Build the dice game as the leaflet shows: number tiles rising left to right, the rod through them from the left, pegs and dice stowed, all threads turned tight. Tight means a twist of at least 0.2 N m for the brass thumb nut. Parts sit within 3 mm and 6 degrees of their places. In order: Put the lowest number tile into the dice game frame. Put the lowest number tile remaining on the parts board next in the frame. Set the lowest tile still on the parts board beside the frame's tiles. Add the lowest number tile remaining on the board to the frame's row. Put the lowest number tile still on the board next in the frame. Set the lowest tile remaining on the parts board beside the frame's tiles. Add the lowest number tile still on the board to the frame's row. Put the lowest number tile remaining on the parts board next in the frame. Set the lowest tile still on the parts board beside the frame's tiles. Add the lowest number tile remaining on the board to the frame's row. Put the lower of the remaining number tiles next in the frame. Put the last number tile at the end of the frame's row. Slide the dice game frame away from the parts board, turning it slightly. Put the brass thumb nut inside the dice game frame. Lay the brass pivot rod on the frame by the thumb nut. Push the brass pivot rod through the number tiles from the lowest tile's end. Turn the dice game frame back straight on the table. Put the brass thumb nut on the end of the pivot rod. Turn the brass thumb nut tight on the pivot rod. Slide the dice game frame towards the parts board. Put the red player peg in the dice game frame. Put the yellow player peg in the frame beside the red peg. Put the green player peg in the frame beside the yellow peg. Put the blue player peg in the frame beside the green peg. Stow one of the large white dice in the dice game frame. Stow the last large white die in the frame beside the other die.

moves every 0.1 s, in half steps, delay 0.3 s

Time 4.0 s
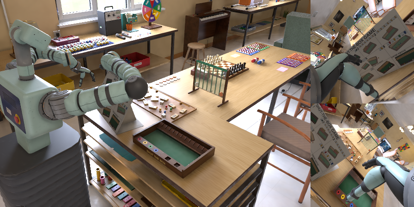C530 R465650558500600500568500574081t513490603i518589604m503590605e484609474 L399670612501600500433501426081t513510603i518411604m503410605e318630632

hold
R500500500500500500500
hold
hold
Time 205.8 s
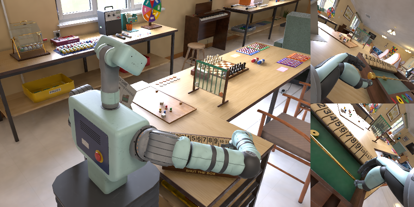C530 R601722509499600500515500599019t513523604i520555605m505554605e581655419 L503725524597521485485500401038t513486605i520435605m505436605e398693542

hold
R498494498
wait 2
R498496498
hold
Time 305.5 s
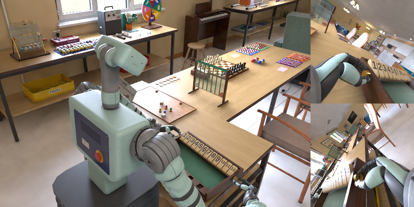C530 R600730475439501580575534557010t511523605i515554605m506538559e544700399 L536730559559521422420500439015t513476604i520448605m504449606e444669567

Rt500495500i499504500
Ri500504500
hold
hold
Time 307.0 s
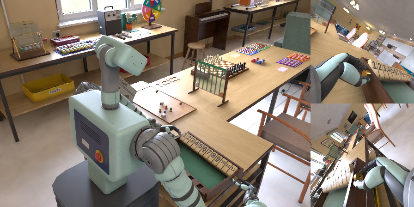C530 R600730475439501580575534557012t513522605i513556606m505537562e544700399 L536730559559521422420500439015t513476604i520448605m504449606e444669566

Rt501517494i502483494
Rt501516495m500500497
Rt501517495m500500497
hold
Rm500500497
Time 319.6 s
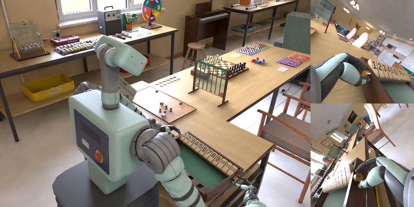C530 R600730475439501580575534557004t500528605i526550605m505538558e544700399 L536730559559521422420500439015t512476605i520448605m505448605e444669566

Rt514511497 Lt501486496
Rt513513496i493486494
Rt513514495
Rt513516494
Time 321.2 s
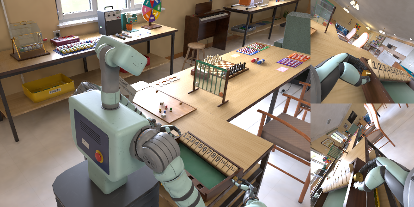C530 R600730475439501580575534557016t507519605i518558605m505538558e544700399 L536730559559521422420500439015t512476605i520448605m505449605e444669566

Rt512516498i492484495
Rt515511499
Rt514510498i493488495
Ri493487495
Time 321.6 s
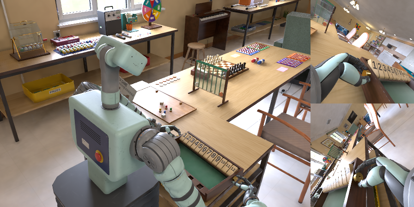C530 R600730475439501580575534557002t501529605i525549604m505538558e544700399 L536730559559521422420500439015t512476605i520448605m505449605e444669566

Rt513512496i493487494
Rt514514496
Rt514515495i494486494
Rt514516494i494486494
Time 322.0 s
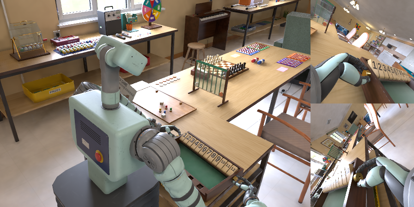C530 R600730475439501580575534557004t503527605i523550605m505538558e544700399 L536730559559521422420500439015t512476605i520448605m505449605e444669567

Ri495485494
hold
Rt508499500i496501500
Rt508497500i497503500
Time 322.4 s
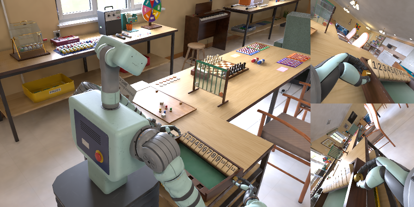C530 R600730475440500580575534557008t505525604i517553605m505538558e544700399 L536730559559521422420500439015t512476605i520448605m505449605e444669566

Rt508495500i498505500
Rt502497500
Rt494499500i506501500
Rt487503500i511497500
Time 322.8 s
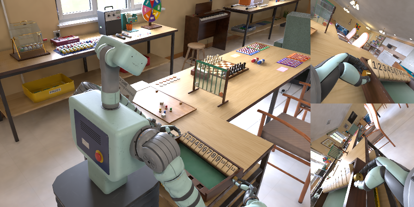C530 R600730475439501580575534557014t512521605i513557606m505538558e544700399 L536730559559521422420500439015t512476605i520448605m505449605e444669567

Rt485506500i513494500
Rt491508500i509493499
Rt501511499i501490498
Rt510515498i494486496
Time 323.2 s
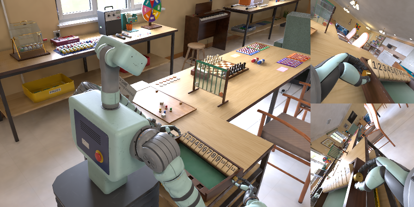C530 R600730475439501580575534557014t504520605i521557606m505538558e544700399 L536730559559521422420500439015t512476605i520448605m505449605e444669566

Rt513516497i491484494
Rt515510499i493487496
Rt515510498i494488495
Rt515511497
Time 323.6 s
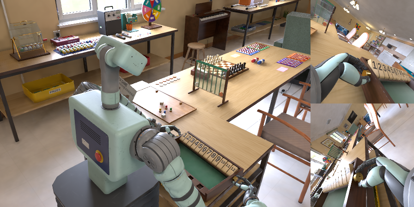C530 R600730475439501580575534557002t500529604i525550605m505538558e544700399 L536730559559521422420500439015t512476605i520448605m505449605e444669566

Rt515513496i493486493
hold
Rt515515495
Rt516516495i496484494
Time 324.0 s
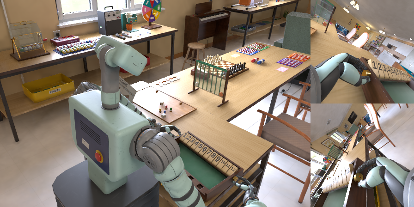C530 R600730475440500580575534557004t501528604i523551605m505538558e544700399 L536730559559521422420500439015t512476605i520448605m505449605e444669566

hold
Rt514516494
Rt510496501i499502500
Rt510493501i499505500
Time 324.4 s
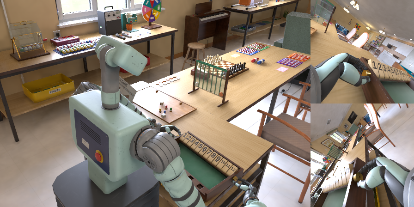C530 R600731475439501580575534557007t504526604i515554605m505538558e544700399 L536730559559521422420500439015t512476605i520448605m505449605e444669567

Rt509494501i499505500
Rt500497500i503503500
Rt490501500i509499500
Rt486505500i513495500
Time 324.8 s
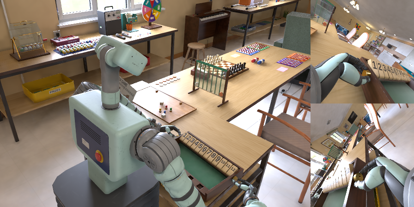C530 R600730475440500580575534557014t512521605i513557605m505538558e544700399 L536730559559521422420500439015t512476605i520448605m505449605e444669567

Rt487507500i511493500
Rt497509500i504492499
Rt507513499i496487497
Rt513517497i492484494
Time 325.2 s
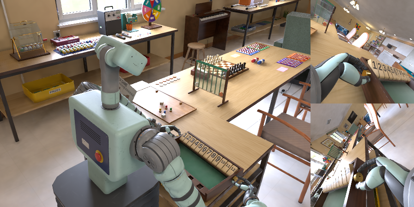C530 R600730475439501580575534557013t502522605i524556606m505538558e544700399 L536730559559521422420500439015t512476605i520448605m505449605e444669566

Rt515511498i493487495
hold
Rt514511498i493487495
Rt514512496i493487494
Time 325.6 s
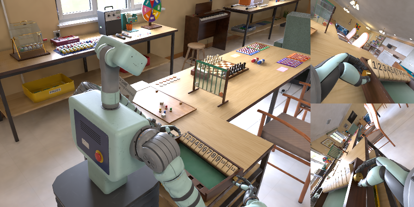C530 R600730475439501580575534557002t501529605i525549605m505538558e544700399 L536730559559521422420500439015t512476605i520448605m505449605e444669566

Rt514513496
Rt515514495i494486494
Rt516515495
hold
Rt516517495
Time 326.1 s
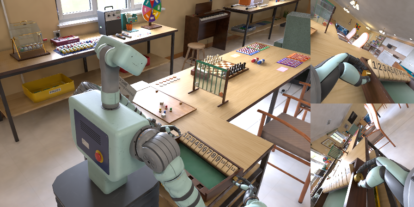C530 R600730475440500580575534557004t501527604i521551605m505538558e544700399 L536730559559521422420500439015t512476605i520448605m505449605e444669566

Rt512515496i499485495 Lt501486496
Rt512508498i498493497
Rt513497501i497503500
Rt513494501i497506500
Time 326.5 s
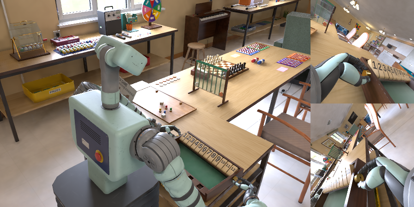C530 R600730475440500580575533557007t502525603i516553605m505538558e544700399 L536730559559521422420500439015t512476605i520448605m505449605e444669566

Rt509494501
Rt503498500
Rt500499500
Rt499499500
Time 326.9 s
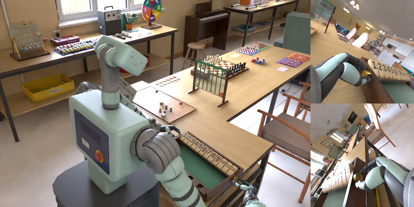C530 R600730475440500580575534557013t510521604i513557606m505538558e544700399 L536730559559521422420500439015t513476605i520448605m505449605e444669567

Rt500499500
Rt499500500m500500502
Ri501500500
Rt500502500i501497500m500499504
Rt500507500i500494500
Rt500505500i500494500 Lt501488496m500506497
Rt500505500i500494500 Li499505498
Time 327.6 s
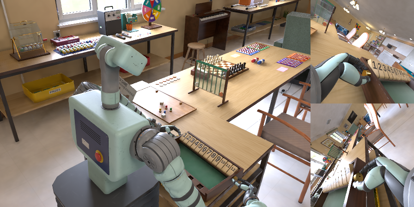C530 R600730475439501580575534557017t513519604i513560606m505538560e544700399 L536730559559521422420500439015t513476605i520448605m505449605e444669566

Rt500509498i501489497
Rt502522492i504477491m500500498 Lt500487496i499506498
Rt503532485i506468483m500500497 Lt501486496m500507497
Rt504532485 Lt501485496
Rt504533484i505467482m500500497 Lt501485495i499507498
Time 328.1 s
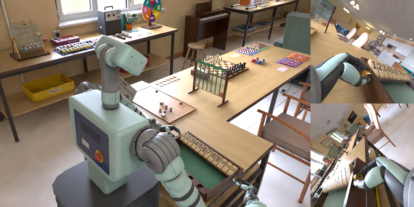C530 R600730475439501580575534557010t513523605i513554606m505537562e544700399 L536730559559521422420500439015t513476604i520448605m505449605e444669566

R498496498498500502500
R498496498495500505500t503532485i506468483m500500497 Lt501484495
R498496498491500512500t503531486i506469484 Li498508498m500508496
R498498498485500522500t504530487i506470486m500500497 Lt501482494m500509496
R498498498482500527500t504529488i505471487
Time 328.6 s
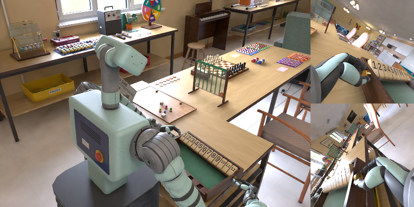C530 R600730475439501580574536556009t513524604i513554605m505537558e544700399 L536730559559521422420500439015t513476604i520448605m505449605e444669566

R498498498480500527500t505527488i505473487m500500498 Li499509497
R498498498478500528500t506526490i504473488m500501498
R498498498478500530500t508525490i504474488
R498498498480500527500i503475489
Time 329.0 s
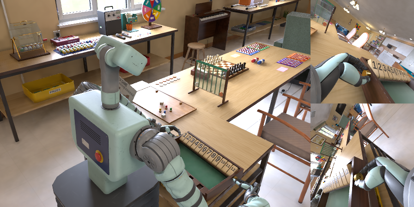C530 R600730475440500580567554551008t510524604i514554606m505537555e546698396 L536730559559521422420500439015t513476604i520448605m505448605e444669566

R498498498481498523500t511525490 Lt501483494i498508497m499508496
R495498497484498520500
R497498497488500517500t513527489i502474488
R498498498489500513500t514529488i502472487
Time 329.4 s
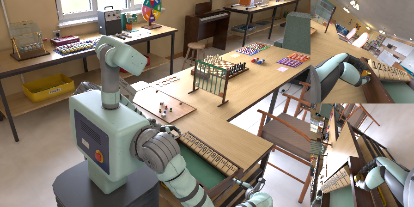C530 R600730475440500580554574541009t507524604i516553606m505538553e551694393 L536730559559521422421500439015t513476604i521448605m505449605e444669566

R495498497492500508500t515529488 Lt501481494
R495498497495498505500t516528488i503474488
R495498497495498505500t516527489i503475489
Rt517526490i503476490
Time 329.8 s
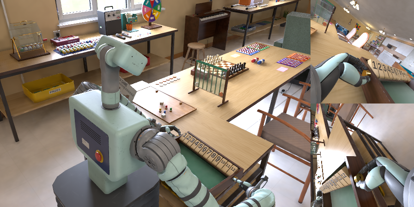C530 R600730475440500580545583534009t506524604i514553606m505538553e555691393 L536730559559521422420500439014t513476604i520448605m505449605e444669567

hold
Rt517525490i502477490
Ri503478491
R498496498500500500500t516524491
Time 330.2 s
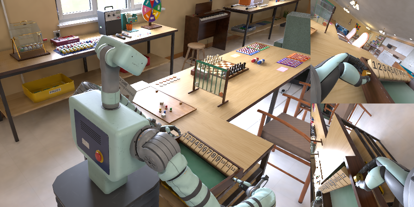C530 R600730475440501580543584532009t507524604i514554606m505538553e555690392 L536730559559521422420500439014t513476604i520448605m505449605e444669567

hold
hold
Ri502477490
Rt512524491 Lt501483494
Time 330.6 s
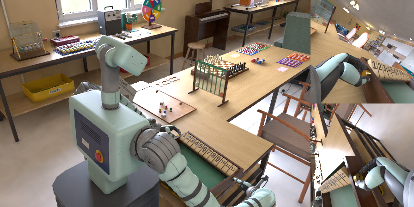C530 R600730475440501580544584532009t509524604i515554606m505538553e555690392 L536730559559521422420500439014t513475604i520448605m505449605e444669567

Rt508512497i501489497 Lt500492498i499504499m500504498
Rt498500500i502500500 Lt501500500i500499500m500499500
Rt497498500i502501500 Lt500501500
Rt497497500i501501500 Lt500501500i500498500m500499500
Rt499497500i501501500 Lt500502500i500498500m500498500
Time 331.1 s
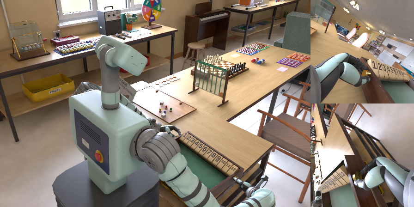C530 R600731474440501580543584532009t513525604i513554606m505538553e555690392 L536730559559521422420500439015t513476604i520448605m505449605e444669567

Rt499496500i501501500 Lt500503500i500496500m500497500
Rt501492500i501507499m500499504 Lt500508500i500490500m500490500
Rt502490500i500512499m500500505 Li500490501m500490500
Rt503492500i499510499m500500505
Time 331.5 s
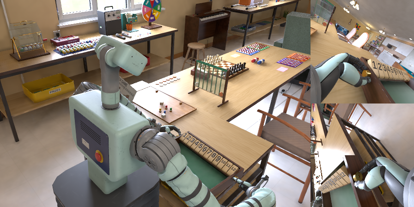C530 R600730475440501580543584532013t509522604i514558606m505538553e555690392 L536730559559521422420500439019t513478605i520446605m505446606e444669567

Ri498504500m500500505 Li500496500m501497500
Rm500499504
Ri499498500m500499503
Rt501500500m500500502
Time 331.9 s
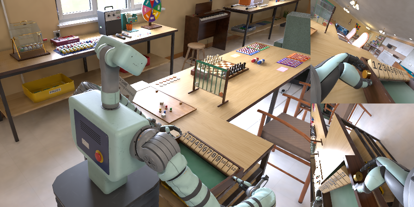C530 R600730475440501580543584532028t511513604i514568605m505537558e555690393 L536730559559521422420500439036t513485605i520437606m505437606e444669567

R498496498500500502500
hold
hold
hold
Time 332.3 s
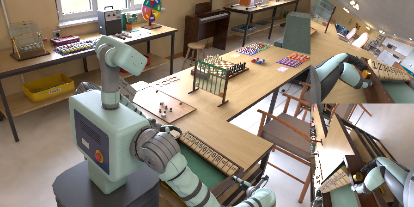C530 R600730475440500580543584532028t512511604i513567605m505536562e555690393 L536730559559521422420500439038t513486605i520435605m506436606e444669567

R498498498 L498496500
R504498491 L496494501500494500500
R515496476 L492492502500486500500i500501500
R524480464 L488478503500480500500
R531458456 L485454499500478498500
R525428466495494497500 L479436490500482498500
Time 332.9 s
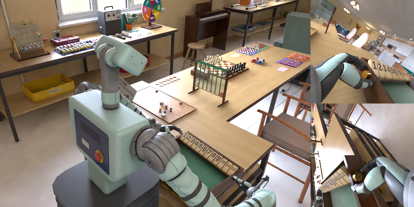C530 R600730474440500580542585532028t513511604i513567605m505537562e556690393 L536730559561521423421500438038t513486605i520435605m506436606e443669567

R511398485492484494500 L473424480500486500500
R492384500488474491500 L469422472500488500500
R477384505485468489500 L466428469500490498500e432496497
R457396510483464488500 L471440472500494498500e452490499
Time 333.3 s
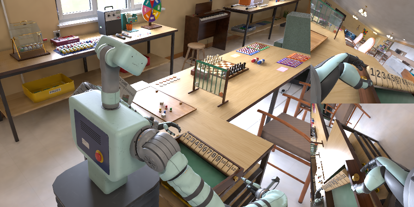C530 R607722466438502579543585532028t513511604i513567605m505537562e559684388 L534721559571521433432500427038t513486605i520435605m506436606e430668569

R435410513483464488500 L479456478500496498500e471486500
R431428512486470491500 L487474487
R439440510490476492500 L494488493
R452454507495482495500
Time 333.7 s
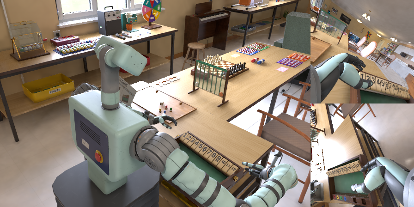C530 R601698466423516562543585531028t513511604i513567605m505537562e567670383 L527706553576522439438500422038t513486605i520435605m506436606e415666569

R466468506495488497500
R480480503 L498498498500498500500
hold
hold
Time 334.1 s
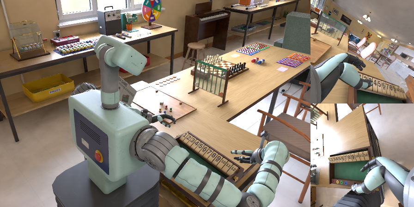C530 R588686468415526546543585532028t513511604i513567605m505537562e570661380 L526703551577521440438500421038t513486605i520435605m506436606e413664569

hold
hold
hold
L498494500
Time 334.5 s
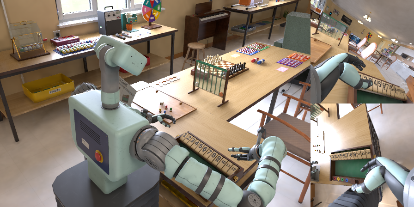C530 R586684468414527544543585532028t513511604i513567605m505537562e571660380 L526703551578521441439500421038t513486605i520435605m506436606e413664569

hold
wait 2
R498490500e506476499 L498490498e497504495
R498474498e511432493 L498476498e491498488
R498462498e511410493 L498462498e490488484
